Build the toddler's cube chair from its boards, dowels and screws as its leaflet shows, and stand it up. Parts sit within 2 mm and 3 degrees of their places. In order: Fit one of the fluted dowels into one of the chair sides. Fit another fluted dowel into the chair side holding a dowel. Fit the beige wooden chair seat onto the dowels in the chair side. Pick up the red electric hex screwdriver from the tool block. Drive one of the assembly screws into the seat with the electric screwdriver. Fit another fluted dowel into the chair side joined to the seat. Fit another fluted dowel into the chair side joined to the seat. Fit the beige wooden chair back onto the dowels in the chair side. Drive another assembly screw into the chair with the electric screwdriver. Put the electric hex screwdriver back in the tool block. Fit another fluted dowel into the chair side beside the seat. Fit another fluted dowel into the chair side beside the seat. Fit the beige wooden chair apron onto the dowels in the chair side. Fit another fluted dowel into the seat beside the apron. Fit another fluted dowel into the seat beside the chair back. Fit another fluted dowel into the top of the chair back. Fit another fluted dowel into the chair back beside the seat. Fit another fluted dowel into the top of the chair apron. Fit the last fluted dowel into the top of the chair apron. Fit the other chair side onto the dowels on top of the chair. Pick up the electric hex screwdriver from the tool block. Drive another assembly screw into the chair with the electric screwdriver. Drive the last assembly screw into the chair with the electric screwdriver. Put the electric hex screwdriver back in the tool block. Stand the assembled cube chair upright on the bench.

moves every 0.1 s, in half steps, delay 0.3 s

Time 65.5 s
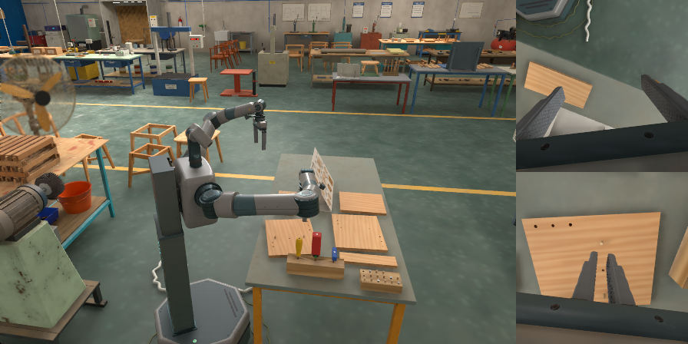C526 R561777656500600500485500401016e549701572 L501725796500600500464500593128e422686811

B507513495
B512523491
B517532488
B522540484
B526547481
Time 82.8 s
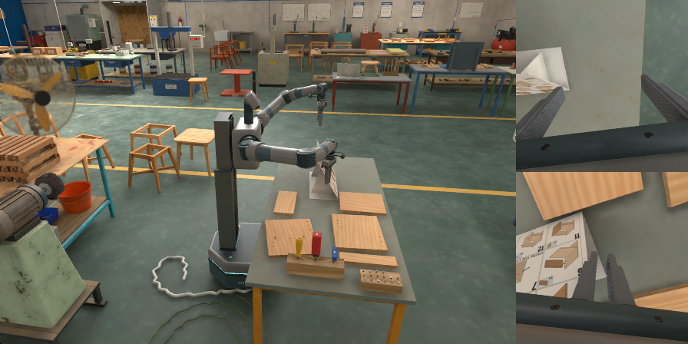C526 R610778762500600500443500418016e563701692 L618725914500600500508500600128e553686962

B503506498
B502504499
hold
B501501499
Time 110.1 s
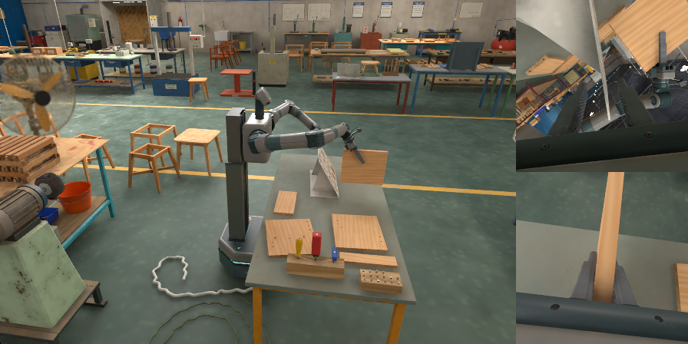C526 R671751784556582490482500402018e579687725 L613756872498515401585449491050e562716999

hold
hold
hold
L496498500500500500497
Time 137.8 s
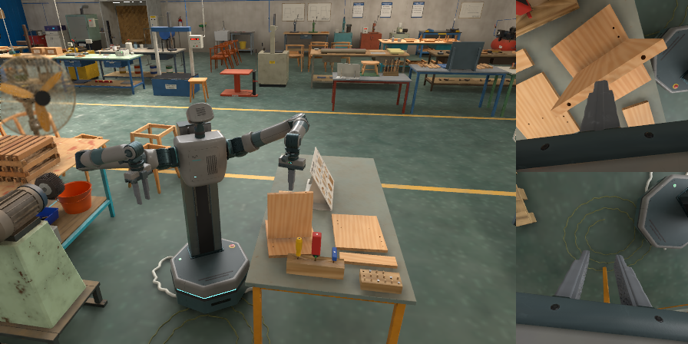C526 R359727624502600501548499588042e284686658 L541730655500600500408500539000e557668739

L501544503
L499546502
L499562502502500501500
L499572502
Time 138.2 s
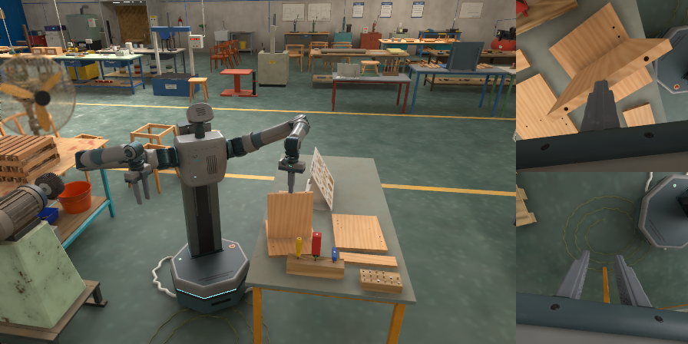C526 R359727624502600500548499588042e284686658 L541735655500600500408500539000e558670739

L499578502
L499582502
L505504498500500500510
R506500497 L506504497502500501505
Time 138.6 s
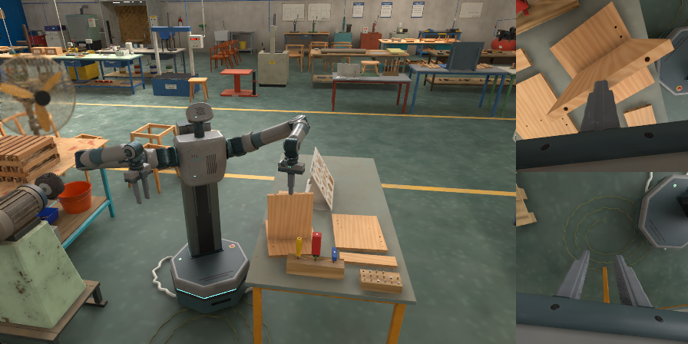C526 R358727625502600500548499588042e284686657 L541737655501600499408502538000e559671739

hold
L499504502
hold
hold
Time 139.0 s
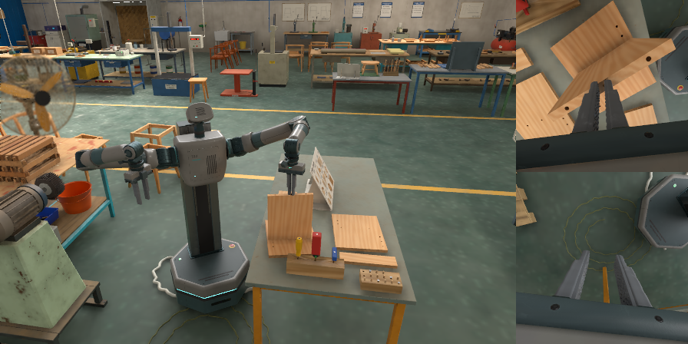C526 R359728624502600501548499588042e284686657 L542737655502600500408502539004e559672738

L500502500
L502500501
L501498503
L501494503
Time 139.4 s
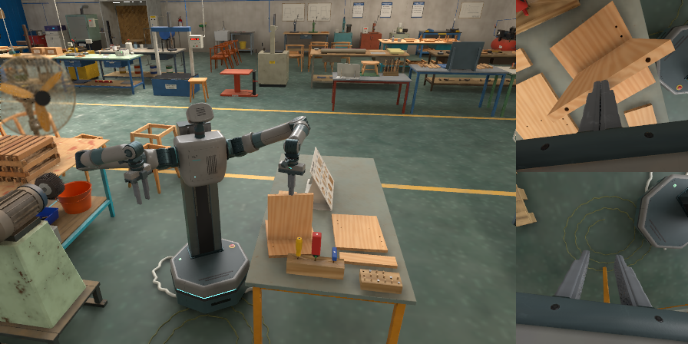C526 R359727624502600500548499588042e284686658 L541737655501600500408501539000e559672738

L500484504
L497472505499504502540
L495466504499518502540
L495468504499536502533e496492498
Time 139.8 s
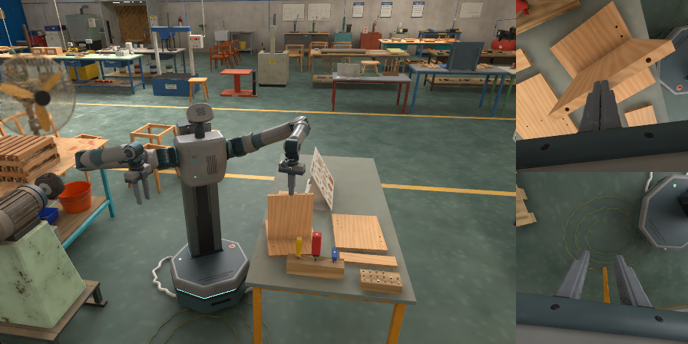C526 R359727624502600501548499588042e284686658 L542737655501600500408501539000e559672739

L498482504500556500500e500500496
L498494504500568500500e503508495
L498504504500576500500
L499504502500578500500
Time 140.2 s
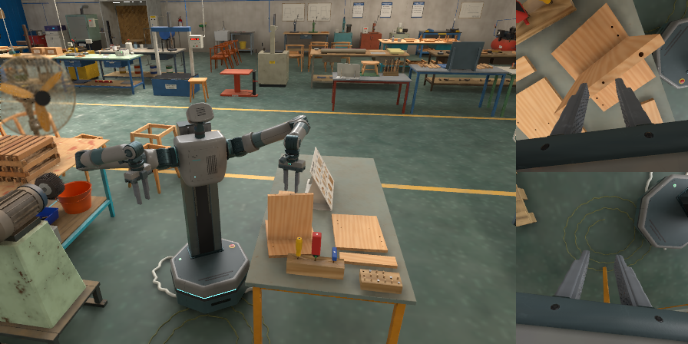C526 R359727624502600500548499588042e284686658 L541732655500600499413501550045e559670739

L501504503500580500500
L499504502500578500500e505516491
L498504504501574498500
L498504504501568498500
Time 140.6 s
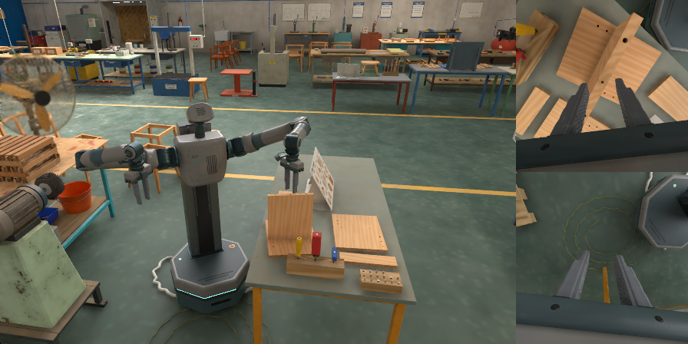C526 R359727624502600501548499588042e284686658 L541732655500600499443501582045e560672739

L500504504501554498500
L501502503500538500500
hold
hold
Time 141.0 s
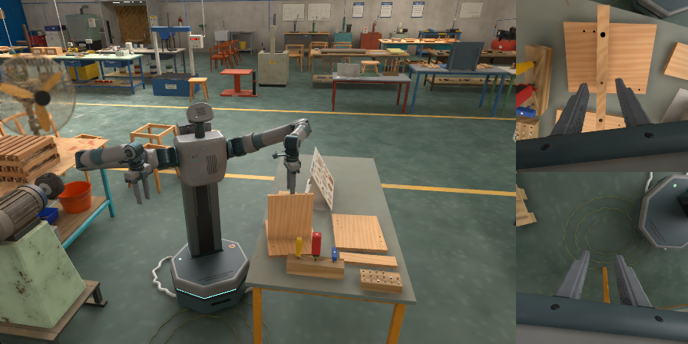C526 R359727624502600500548499588042e284685658 L541733656500600499483501599045e561675739

L499498502500502500500
hold
hold
hold
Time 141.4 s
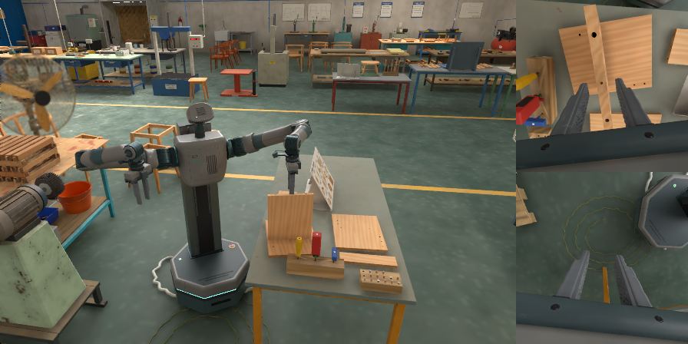C526 R359727624502600500548499588042e284686658 L541733656500600499496501600045e561676739

L499510502
L499522502
L497546501502500501500e504516493
L497564501e506522492
L499580502e508528493
L499586502
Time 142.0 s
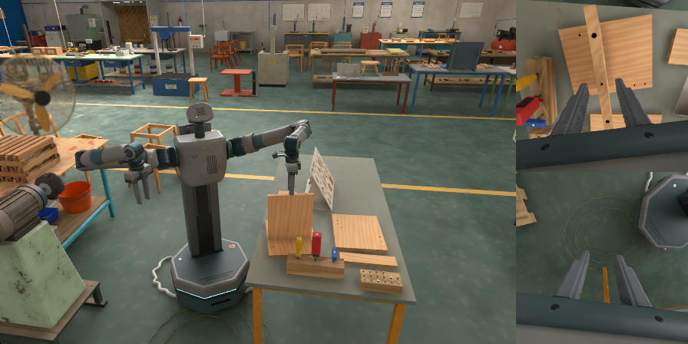C526 R359727624502600500548499588042e284686658 L541734655500600499496501600045e561676738

L500588504
L498582504
L499566502
L499546502
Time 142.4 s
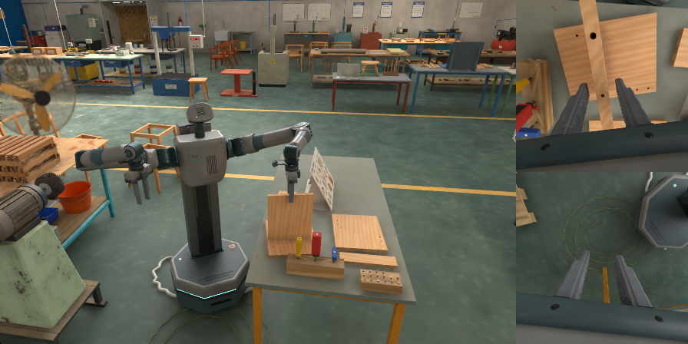C526 R359727624502600501548499588042e284686658 L540747655500600500496500600045e563681737

L499524502
hold
hold
L501498503500500500460
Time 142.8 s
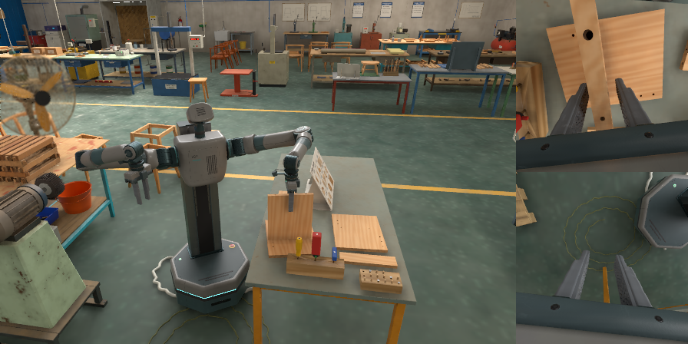C526 R359727624502600500548499588042e284686658 L540759655500600500496500600045e564686737

L501498503500500500460
L501498503500500500460
L499498502500500500482
hold
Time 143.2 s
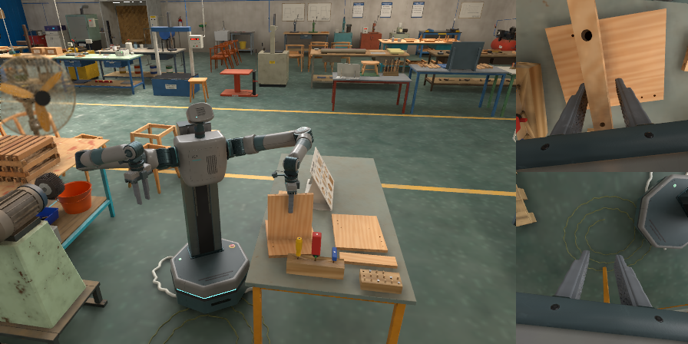C526 R359727624502600500548499588042e284686658 L540761655500600500496500600043e565687737

L499486502
L501472503
L500444504500494500500
L502418505500482500500e489462503
L499420511498460499500e488458505
L499434515499440497500
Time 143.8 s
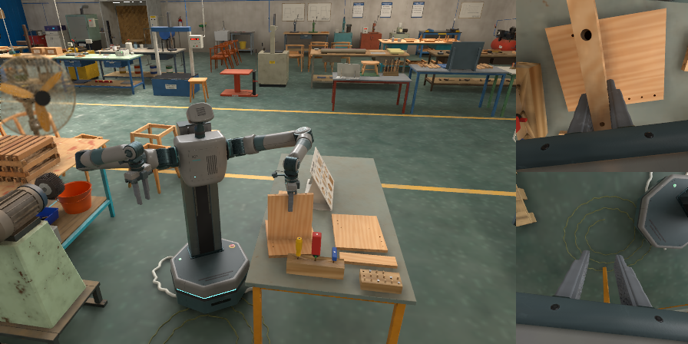C526 R359727624502600501548499588042e284686658 L540761655500600500496500600018e565687737

L502462519501426498500
L506476519502422501500
L508484520502422501500
L505486521501424498500e501490512
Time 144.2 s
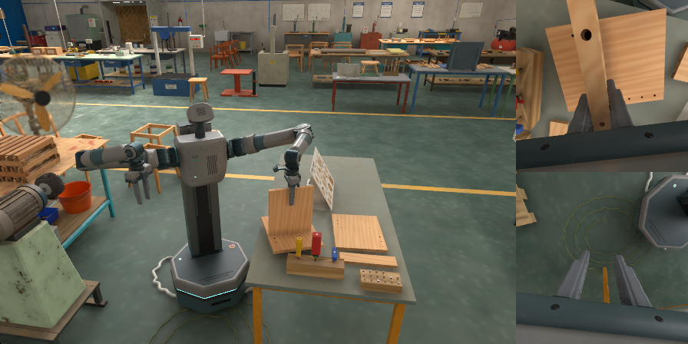C526 R359727624502600500548499588042e284686658 L541751656500600499475501597018e564682740

L504484522503426499500e498486508
L502484522504426500500e496486507
L503484520502424501500e498488508
L503486520502422501500e499488511
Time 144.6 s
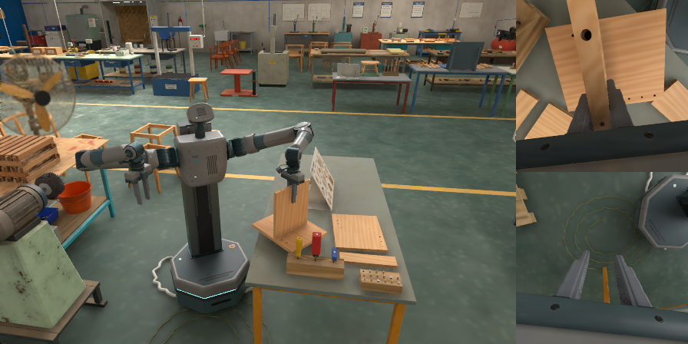C526 R359727624502600501548499588042e284686658 L543750659500600499432500574018e564681743

L503484520502424501500e498486512
L504486522502424501500e497488510
L502486522504424502500e497488510
L503484520502422501500e499488511
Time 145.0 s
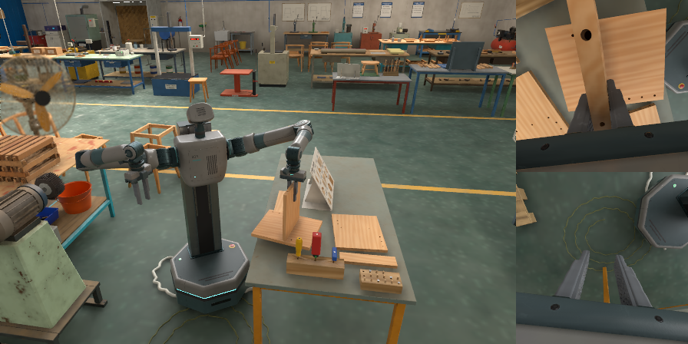C526 R359727624502600501548499588042e284685658 L544750662500600500406500534018e565679746

L503484520502422501500e499488511
L503486520502422501500e503502511
L502486522502422501500e508514511
L502486522502424501500e507510513
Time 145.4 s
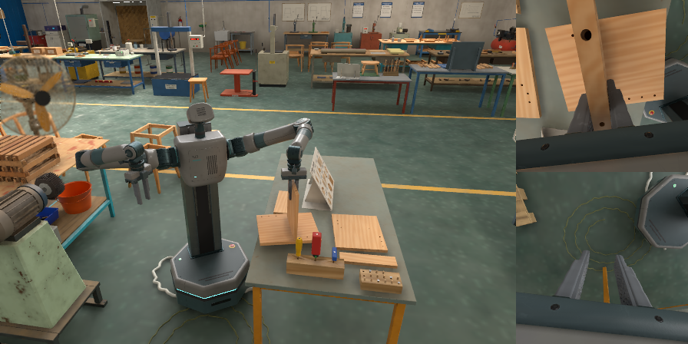C526 R359727624502600501548499588042e284686658 L545750665500600500401500486018e565677748

L503486520501424503500e504502513
L503484520500424504500e501494516
L503484520501422503500e504504513
L503488520499424502500e509516514
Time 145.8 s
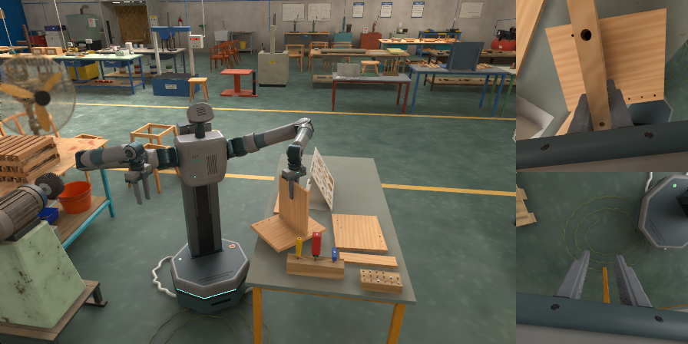C526 R359727624502600501548499588042e284686658 L546750668501600501419501441018e566678751

L502500517500430500500e510518512
L501518516499440502500e508516511
L498534512500462504500e506516501
L498540508e505516496
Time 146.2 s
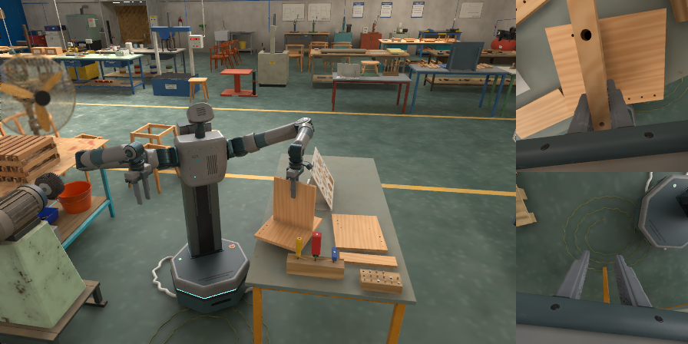C526 R359727624502600501548499588042e284686658 L547750671500600501456501410018e567679754

L496534503
L496520503
L496504503
L496494503500498500500
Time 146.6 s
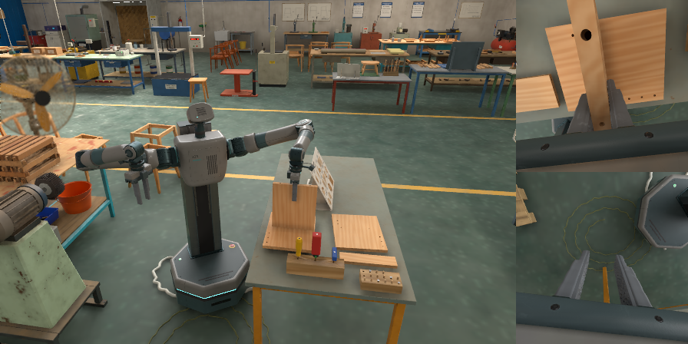C526 R359727624502600500548499588042e284685658 L548757673499600501483500401018e568682756

hold
L496490503
hold
hold
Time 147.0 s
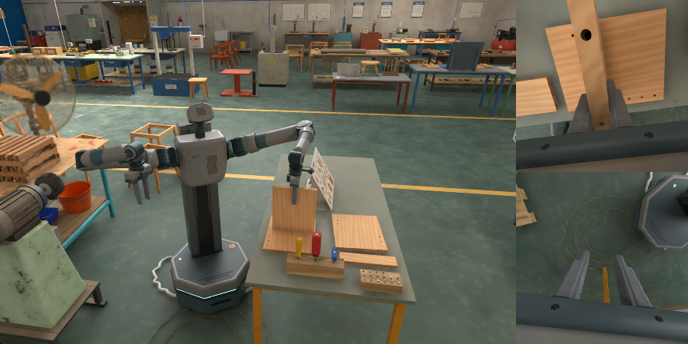C526 R359727624502600500548499588042e284686658 L548761673500600500483500402018e569683756

L496502503500494500524
hold
hold
hold
L501496503
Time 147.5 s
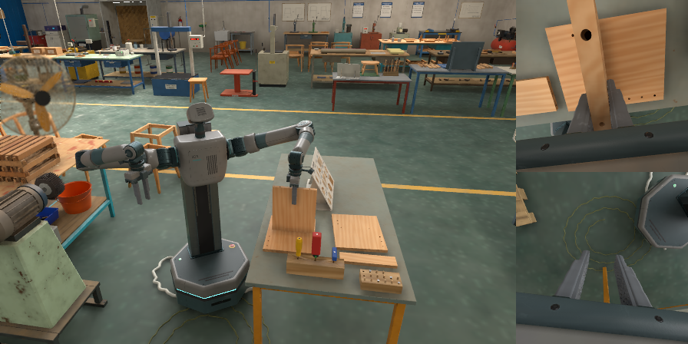C526 R359727624502600500548499588042e284686658 L548761673500600500484500401033e569683755

L501486503
L501464503
L498438504
L498414504
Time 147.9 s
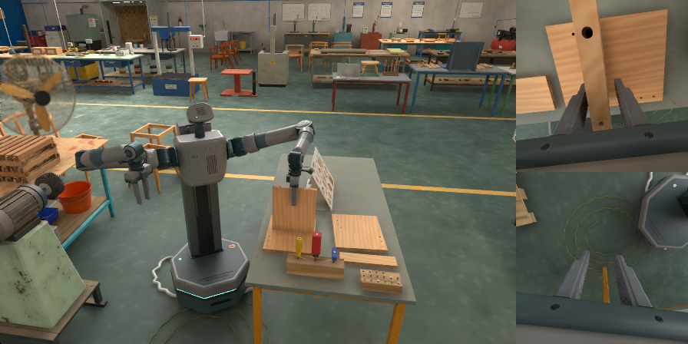C526 R359727624502600501548499588042e284686658 L547761673500600500485500401042e569683755

L499394502
L496386507e482452504
L493384514
L479398536
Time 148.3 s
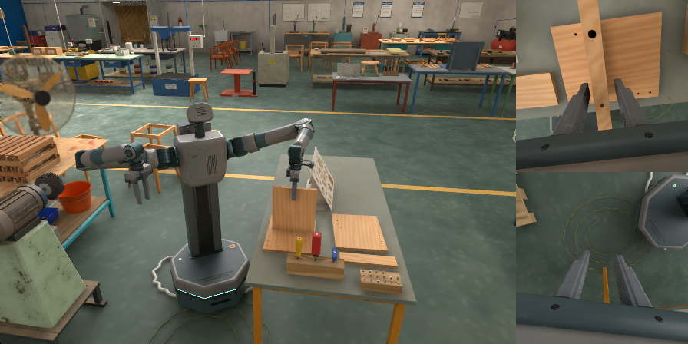C526 R359727624502600500548499588042e284686658 L547750673500600500485500401042e568681756

L463420562
L451446581
L449466586
L457480575
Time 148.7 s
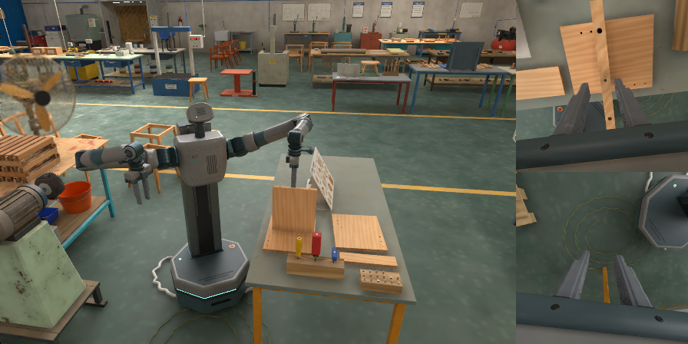C526 R359727624502600501548499588042e284686658 L545732676500600500485500401042e565673758

L467490555e501500532
L480496535
hold
hold
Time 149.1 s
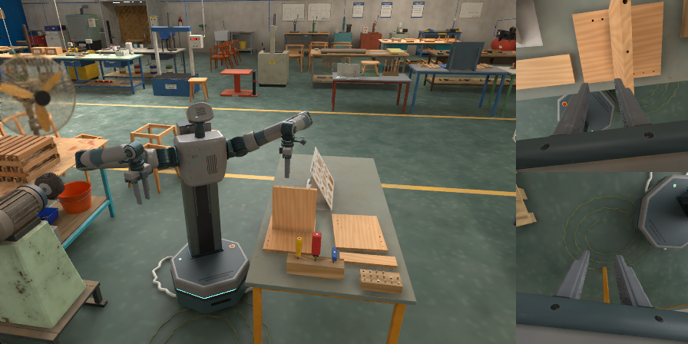C526 R359727625502600500548499588042e284686658 L538726690500600499485499401042e566673768

hold
hold
B502501503
B509502511
B520504523
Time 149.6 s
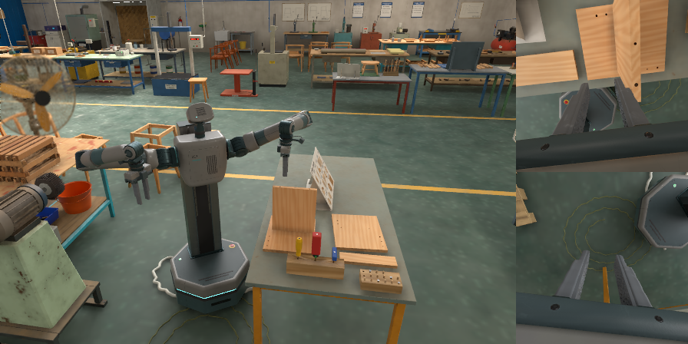C526 R359727624502600501548499588042e284686658 L536726692500600500485500401042e566672771

B531506534
B540508544
B547510553
B552512560
